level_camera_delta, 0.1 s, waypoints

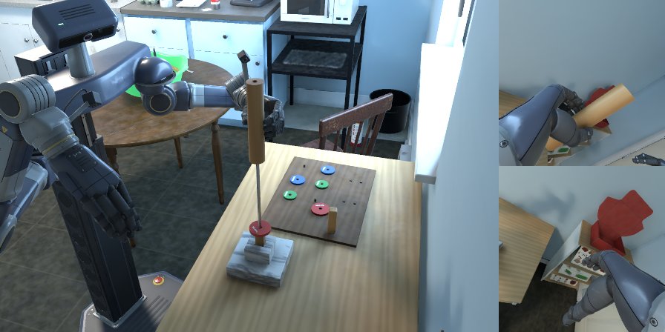R -264 506 605, 0 100 0, 84 0 -54, 96, tips 15 -12 123, 21 106 124, 4 106 125, -13 107 122, -28 104 102. L -1 489 899, -31 -1 -95, -95 1 31, 32, tips 15 -22 124, 21 -68 126, 4 -69 125, -13 -70 121, -28 -65 110. Base. Camera 933, -2 56 83, 100 4 0

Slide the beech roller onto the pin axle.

R500500500500500500500 L500547500500500500485t501483496i500510498m500506499r500501500l500501500 B500500500
